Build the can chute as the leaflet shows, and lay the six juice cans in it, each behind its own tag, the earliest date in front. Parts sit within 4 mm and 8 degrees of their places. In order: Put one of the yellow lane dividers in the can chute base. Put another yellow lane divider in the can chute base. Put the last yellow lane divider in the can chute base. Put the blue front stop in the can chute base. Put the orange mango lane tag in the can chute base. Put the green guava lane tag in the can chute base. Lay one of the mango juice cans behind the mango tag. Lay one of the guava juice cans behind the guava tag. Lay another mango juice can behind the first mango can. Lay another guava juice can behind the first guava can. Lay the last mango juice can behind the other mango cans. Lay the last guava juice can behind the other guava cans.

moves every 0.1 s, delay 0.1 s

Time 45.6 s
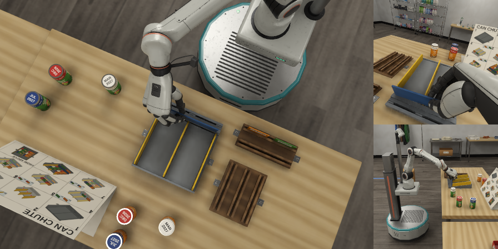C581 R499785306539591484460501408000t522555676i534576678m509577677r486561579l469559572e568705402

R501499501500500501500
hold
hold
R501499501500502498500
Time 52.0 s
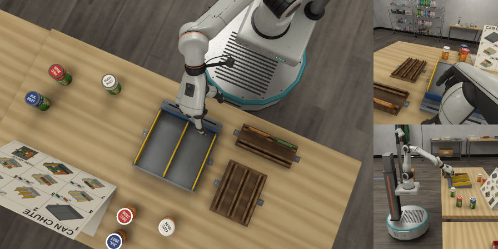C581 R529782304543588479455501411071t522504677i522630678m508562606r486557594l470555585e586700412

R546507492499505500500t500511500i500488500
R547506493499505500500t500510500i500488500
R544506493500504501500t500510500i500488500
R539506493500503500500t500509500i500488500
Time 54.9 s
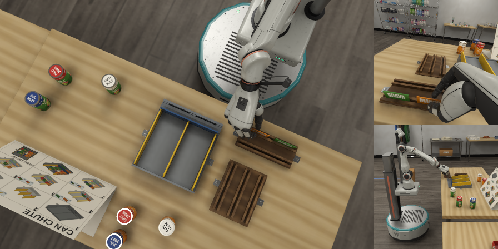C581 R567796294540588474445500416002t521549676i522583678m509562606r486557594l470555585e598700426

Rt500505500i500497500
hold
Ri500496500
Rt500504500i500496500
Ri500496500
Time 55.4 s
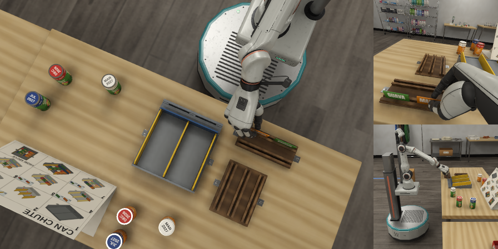C581 R566796294540588474445500416000t521553676i523580678m509562606r486557594l470555585e598700426

Rt500504500i501496500
Rt500499500i500499500
Rt501504498i501495498m500500498r500500499l500500499
Rt501509497i501491497m500499495r500500496l501501496
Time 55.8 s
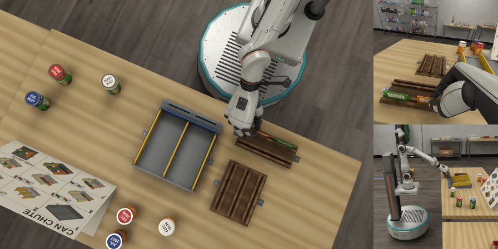C581 R566796294540588474445500416000t521555677i523577679m509562606r486557594l470555585e598700426

Rt501512496i502489496
Rm500500495r500500496l501501496
Rt501512496m500500495r500500496l501501496
R500498501r500500496
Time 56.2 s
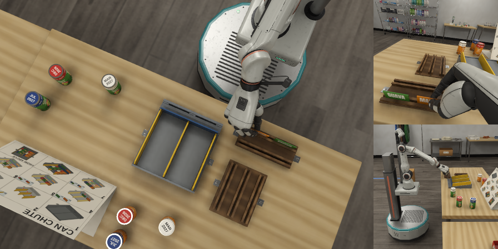C581 R566796294540588474445500416000t522556676i524576678m509561600r486557590l470556580e598700426

R500496501m501500496r500501496l500501497
R499491500m501500496r500501496l500501497
R498485501m500500496r500501496l500501497
R491481503m500500496r499501496l500501497
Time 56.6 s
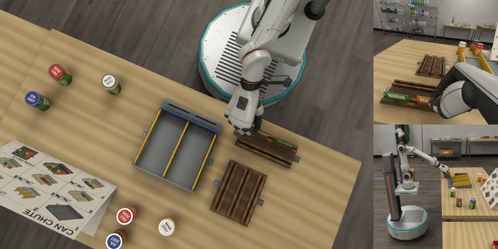C581 R566794294539588474445500416000t522557676i524576678m509562595r486558584l470558576e599700426

R478482506500500501500
R464485509501499502500m500501497r499502498l500501498
R454489512502499503500
R449492514502500503500m500502498r500502499
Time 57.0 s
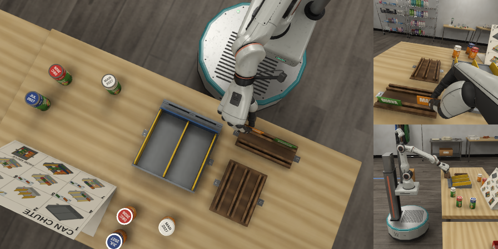C581 R557787297538589474446499416000t522557676i524576678m509562591r486559580l469559573e600700426

R447494514501500503500
R448497514501500503500
R449500513502500503500
R456504512502500503500
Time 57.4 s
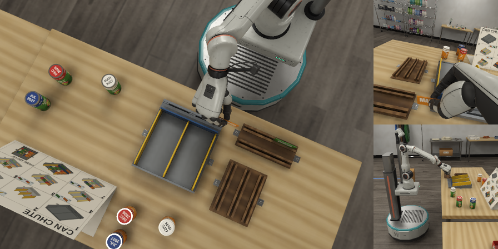C581 R535784302535591476446498416000t522557676i524576678m509564589r486560580l469559572e596700420

R469508508
R484509505500501502500
R493508502
R498505501
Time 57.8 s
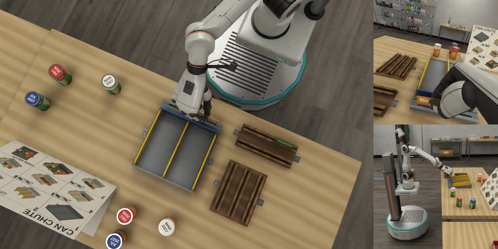C581 R520787306532592477446498416000t522557676i524576678m509564589r486560580l469559572e589700414

hold
R501500501
hold
hold
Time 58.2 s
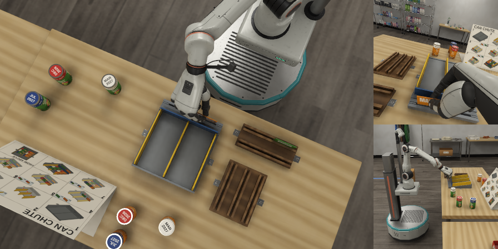C581 R519789306532592477446498416000t522557676i524576678m509564589r486560580l469559572e589700414

hold
hold
R501499500
hold
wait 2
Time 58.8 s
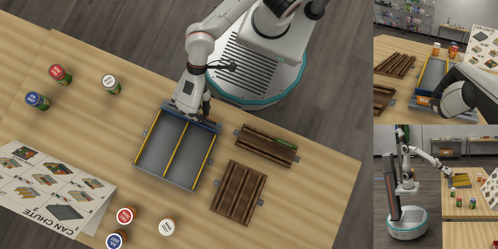C581 R520789306531592477446498416000t522557676i524576678m509564589r486560580l469559572e589700414

R501500501498499500500
R501502502495498500500
R500504502495498500500
R500504501497499500500
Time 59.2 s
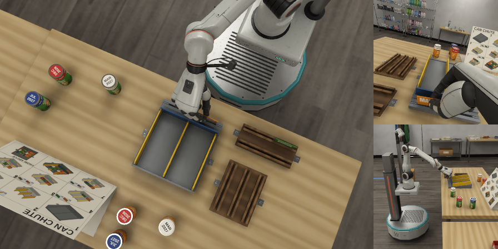C581 R520789306532591474447494415000t522557676i524576678m509564589r486560580l469559572e589700414

R500504500
R499505499
R499505498
R500504499
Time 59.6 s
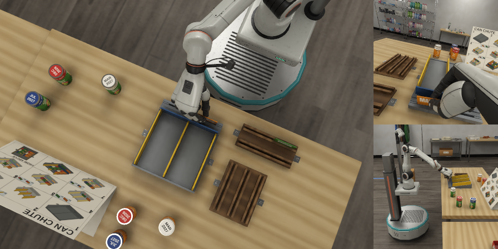C581 R520792306532591472448493415000t522557676i524576678m509564589r486560580l469559572e588700414

R501503501
R501503501
R501503500
R501503500
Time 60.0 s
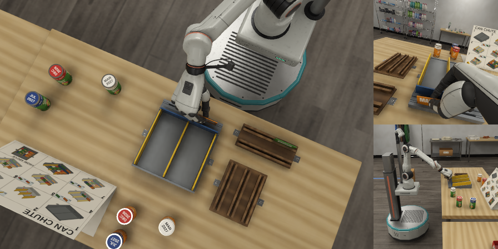C581 R520793306532591472448493415000t522557676i524576678m509564589r486560580l469559572e588700413

R500504501499500499500
R498504502498500496500t502511496
R496505502497500493500
R496505502497500494500
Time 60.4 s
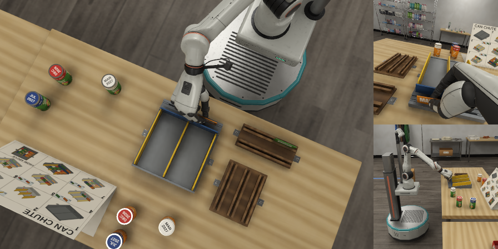C581 R520795306536589471447493415000t522557676i524576678m509564589r486560580l469559572e586700412

R498503501498500497500
R500502501
hold
hold
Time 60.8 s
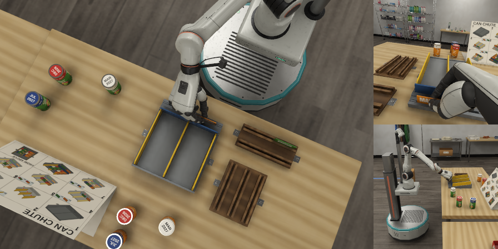C581 R519796306540586468447493415000t522557676i524576678m509564589r486560580l469559572e583701411

R501501501t501506498i501495498
Rt499500500i500499500
Rt500499500i500501500
R501500501t500498500i500501500
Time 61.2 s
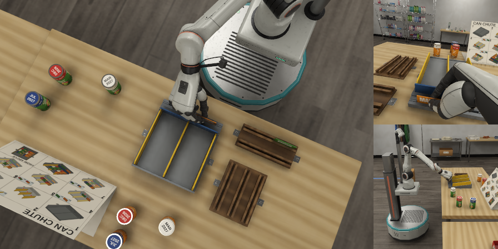C581 R519796306539586468447493415000t522556676i524577678m509564589r486560580l469559572e583701411

Rt500498500i500502500
Rt500498500i499503500
R500497500t500497500i499504500
R500493500t500498500i499505500m500499502r500499502l500499502
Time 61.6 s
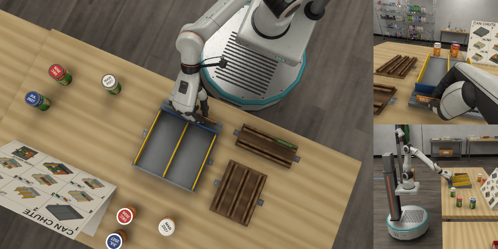C581 R519796306539586469447494415000t522553676i523579678m509564589r486560580l469559572e583701411

R501487500m500500503
R502484500i499504500m500500503r500499502
R509484498t500499500m500500503r500498503l501498503
R519486495501500500500i500501500m500496506r500497505l501497504
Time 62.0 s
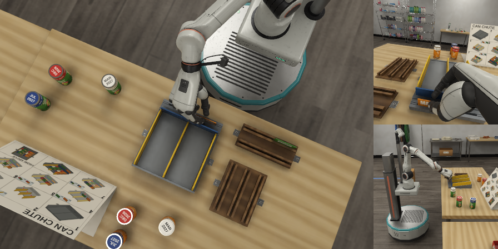C581 R520791306539586469447493416000t522552676i523583678m510564592r486559582l469558574e585700412

R534490490t500498501m500497507r500499508l501499503
R546493487501500499500m499500504l502498504
R552497485502500500500m499500503r500501505l501498504
R553499485502500500500m500500503r500500503
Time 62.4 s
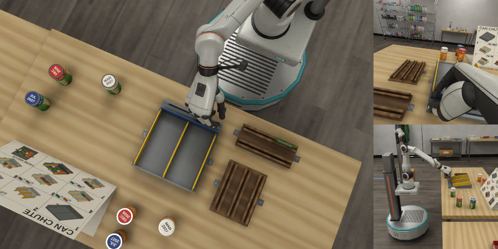C581 R536787301540587470447495416002t522550677i523584678m509562598r486557590l470555579e593700417

R552500485m500500503r500500503l500500502
R552500485501500499500m500500503l500501502
R552501485m500500503
R552501485501500499500m500500503l500501502
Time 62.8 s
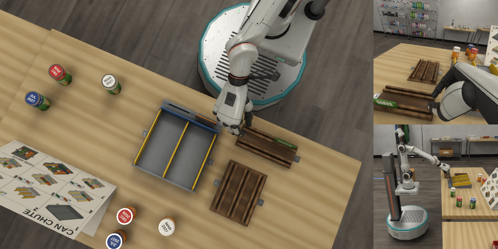C581 R559787295539588473446498416002t522549677i523584678m509561602r486557594l470555583e599700425

R552501485502501499500m500501503
R547500486
R536499489500500499500
R523500494
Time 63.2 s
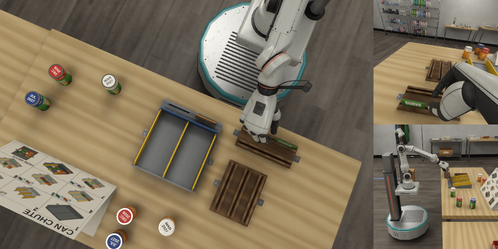C581 R580788288539588474446499416002t522549677i523584678m509562606r486557594l469555584e598700429

R511500497
hold
hold
R499499501
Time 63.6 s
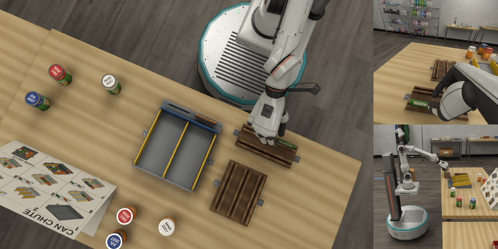C581 R585788287540588474446500416002t522550677i523584678m509562606r486557594l469555584e597700429

hold
hold
hold
R499499501
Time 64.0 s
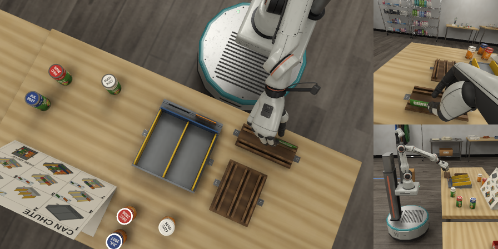C581 R585788287540588474446500416002t522550677i523584678m509562606r486557594l469555584e597700429

hold
hold
hold
hold
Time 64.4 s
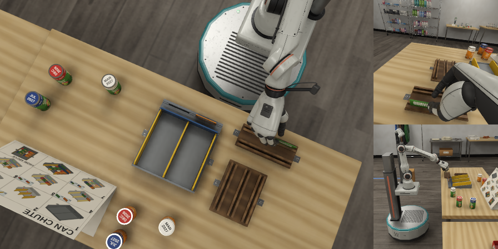C581 R584788287540588474446500416002t522550677i523584678m509562606r486557594l469555584e597700429

R504505498
R508511495
R511515494
R511515494
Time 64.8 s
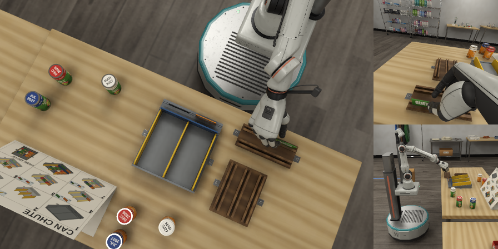C581 R587791286540588474446500416002t522550677i523584678m509562606r486557594l469555584e597700427

R509511496
R505505499
hold
R500500500
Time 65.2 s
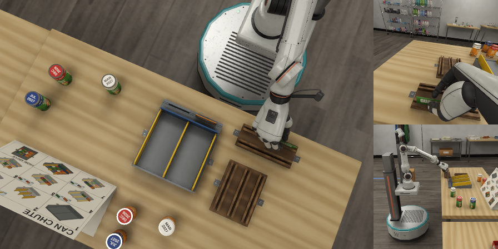C581 R590796284540588474446500416002t522550677i523584678m509562606r486557594l469555584e596700424

hold
hold
Rt500503500i500499501
Rt500506500i500497501
Ri500496500
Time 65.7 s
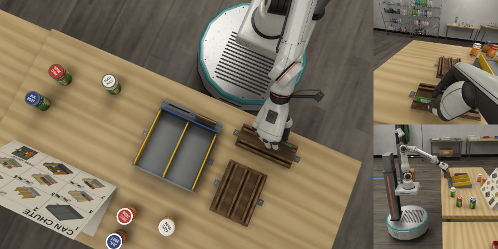C581 R590796284540588474446500416001t522550677i523584678m509562606r486557594l469555584e596700424

Rt499505500i500493500
Rt500505500i501494500
Rt500504500i501494500
Rt500504498i501495498m500500499r500500499
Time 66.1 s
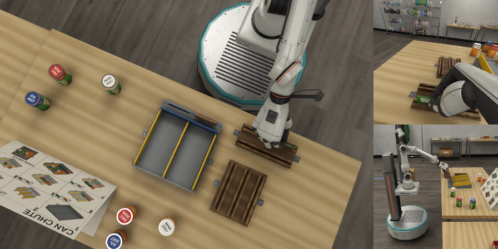C581 R590796284540588474446500416000t521556677i523578679m509562606r486557594l469555584e596700424

Rt501508496i502490496m500500496r500500496l501501497
Rt501513495i502487495m500499495l501501496
Rm500500495r500500496
Rm500500495r500500496l501501496
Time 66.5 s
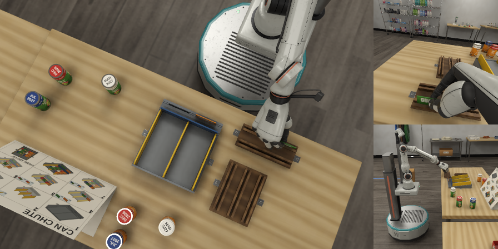C581 R590796284540588474446500416000t522557676i524576678m509562602r486557591l470556581e596700424

R499497501m500500495r500500496
R499494501m500500496r500501496l500501497
R499488502m500500496r499501496l500501497
R497484504t502512496m500500496r499501496l500501497
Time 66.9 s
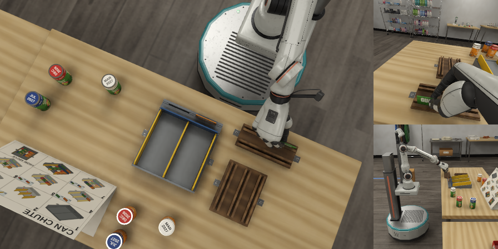C581 R590795284540588474446500416000t521557676i523576678m509562596r486558586l470557577e596700425

R488483510m500500496r500501496l500501497
R478485517m500501496r500501497l500501497
R469489525501500501500
R462492531m500502498r499502498
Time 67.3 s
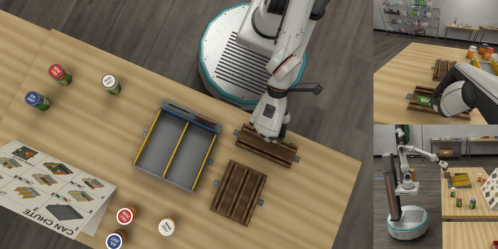C581 R585788288540588474446500416000t521557676i523576678m509562591r486559581l469559573e598700430

R459495533501499502500
R458497533
R456498531501500502500
R454498528502500502500
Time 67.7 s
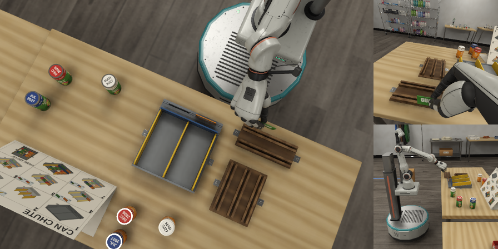C581 R568786302538589474446499416000t521557676i523576678m509564589r486560579l469559572e604702436

R452498524502500502500
R451498521502500502500
R449499517502500502500
R448499513
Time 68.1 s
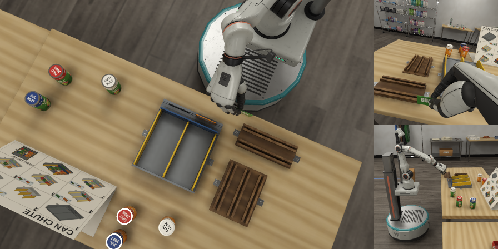C581 R547784312536590475446498416000t521557676i523576678m509564589r486560579l469559572e606701431

R447499509502500502500
R448498505
R447498503501500502500
R446500502501500502500
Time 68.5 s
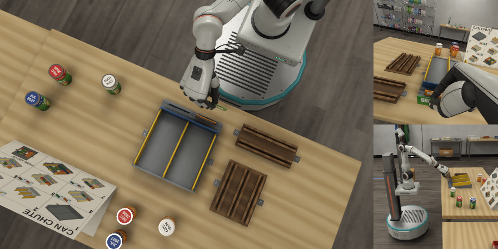C581 R525784316535591477446499416000t521557676i523576678m509564589r486560579l469559572e597700420

R449503501501500502500
R452505501500501502500
R462508501500501502500
R477509500
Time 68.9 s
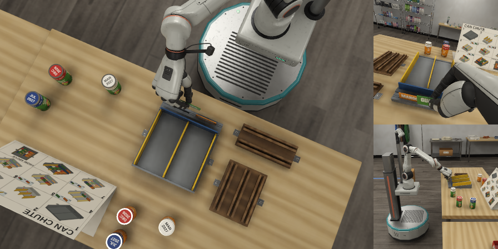C581 R502785317533592478446499416000t521557676i523576678m509564589r486560579l469559572e581701411

R489508500
R495506500
R499504500
hold
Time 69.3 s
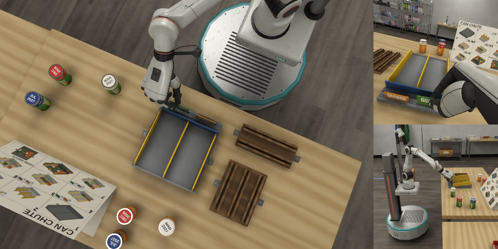C581 R495788317533592478446499416000t521557676i523576678m509564589r486560579l469559572e575703408

hold
hold
hold
hold
R502499500
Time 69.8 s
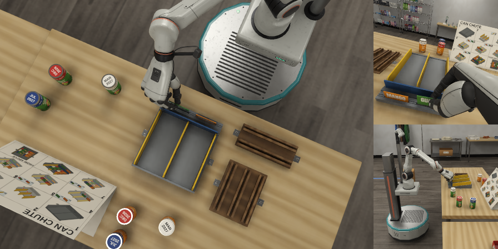C581 R494789317532592478446498416000t521557676i523576678m509564589r486560579l469559572e575703408

hold
hold
hold
R501500501498499501500
R502502503495499502500
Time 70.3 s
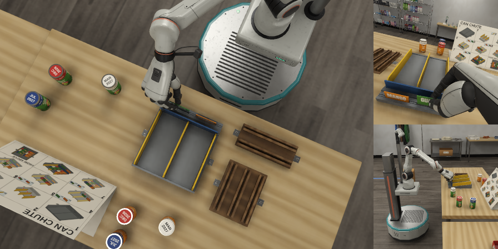C581 R495789317532592478446498416000t521557676i523576678m509564589r486560579l469559572e575702408

R502503503494499502500
R501503501
R500504499
R500504498
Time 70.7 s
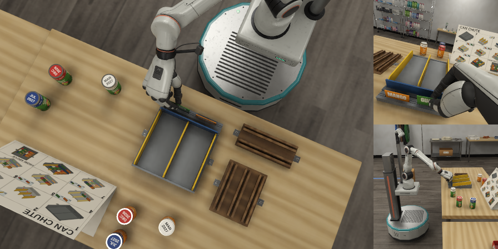C581 R495790317530591472447492415000t521557676i523576678m509564589r486560579l469559572e576702409

R500504499
R500504500
R501503500
R501503500
